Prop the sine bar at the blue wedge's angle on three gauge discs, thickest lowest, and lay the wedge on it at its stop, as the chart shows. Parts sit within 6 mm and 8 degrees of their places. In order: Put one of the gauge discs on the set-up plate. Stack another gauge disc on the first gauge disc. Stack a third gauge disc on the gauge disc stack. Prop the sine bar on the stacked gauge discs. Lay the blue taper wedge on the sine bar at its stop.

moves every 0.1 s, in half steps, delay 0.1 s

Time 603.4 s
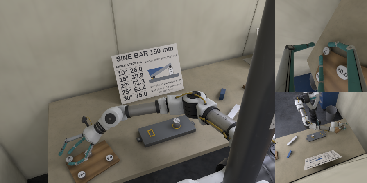C539 R405701391422557474555582518056t500466700i530517700m470517700e550649412

hold
R500504498
hold
hold
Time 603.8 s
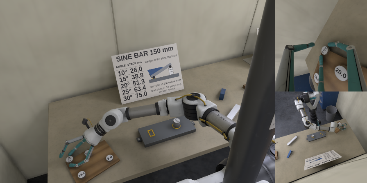C539 R405703391422557474554582518056t500466700i530517700m470517700e550651411

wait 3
Ri496497500m505497500
hold
Ri495497500m505497500
Ri495498500m505497500
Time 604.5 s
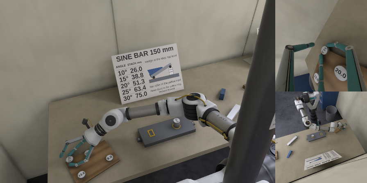C539 R405703391422557474555582518049t500466700i526515700m475515700e550651411

Ri495498500m505497500
Ri495497500
Ri495497500m504497500
R497498496i495497499m506497499
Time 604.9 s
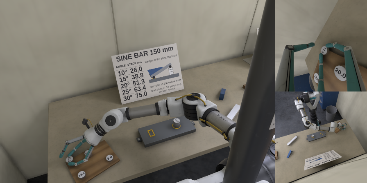C539 R405703391422557474555582518044t500466700i522513700m478512700e550651411

Ri493497499m508497499
Ri492497498m508498498
Rm508500498
Ri491499498m508501498
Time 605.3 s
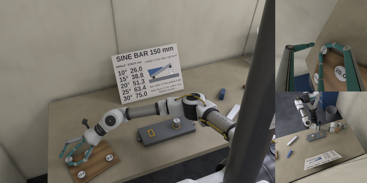C539 R405703391422557474555582518042t500466700i522511700m479511700e550651411

hold
hold
R502482498
R508464501
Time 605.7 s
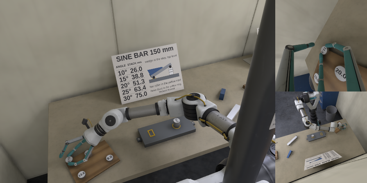C539 R405703391422557474555582518042t500466700i521512700m479512700e550651411

R533448508500506500500e534450524
R563442516500510500500
R594446525500514500500
R615452531500516500500
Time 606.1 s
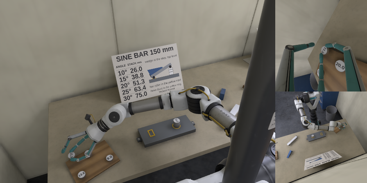C539 R411695393421557477555582516043t500466700i521512700m479513700e555644414

R628462535500518498500
R634468536500520498500
R636474536500520500500e627426511
R636478536500520500500
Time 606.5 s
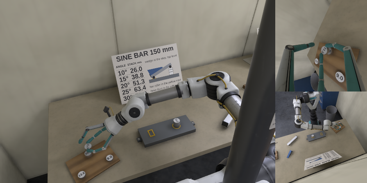C539 R431690400419557486556582510043t500466700i521512700m479513700e574631420

R636480536500520500500
R634482536500520498500
R634484536500520498500
R636486534500520498500
